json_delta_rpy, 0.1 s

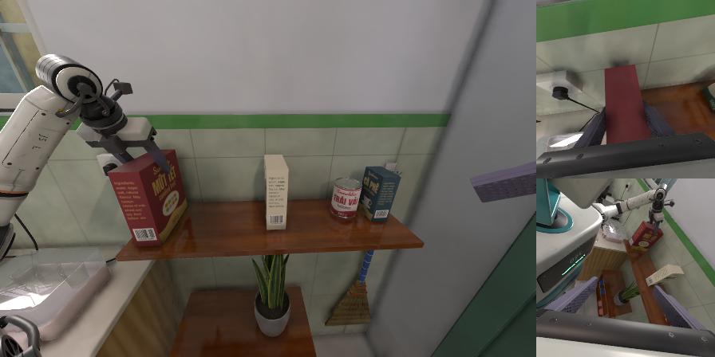R 294 -46 279, 7 79 -60, 89 22 39, 128. L 367 596 186, 45 34 -82, 60 -80 0, 69. Camera 148 52 371, 76 50 -41, 55 -84 0

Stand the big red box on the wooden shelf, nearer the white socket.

{"left": {"position": {"x": 0.3, "y": 0.1, "z": -1.0}, "grip": 0.66}}
